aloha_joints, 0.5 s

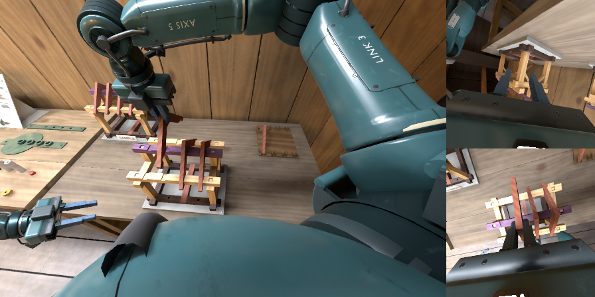R joints 116 13 -103 91 -80 88 105, 475 -27 372, 22 -14 -96, -50 -86 1, 11. L joints 56 63 -89 73 -22 68 63, 433 275 132, 0 -91 -41, 100 0 0, 38. Torso joints 473. Base. Head -25 48. Camera 100 -33 619, 61 -28 -74, -42 -91 0
[0.983, 1.097, -1.558, 1.266, -0.383, 1.190, 1.099, 0.34, 2.020, 0.230, -1.790, 1.590, -1.389, 1.540, 1.832, 0.10, 0.473, 0.000, 0.000, 0.000, -0.438, 0.839]

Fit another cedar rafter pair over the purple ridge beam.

[0.983, 1.097, -1.557, 1.266, -0.383, 1.190, 1.099, 0.34, 1.934, 0.162, -1.869, 1.599, -1.464, 1.428, 1.914, 0.00, 0.473, 0.000, 0.000, 0.000, -0.437, 0.839]
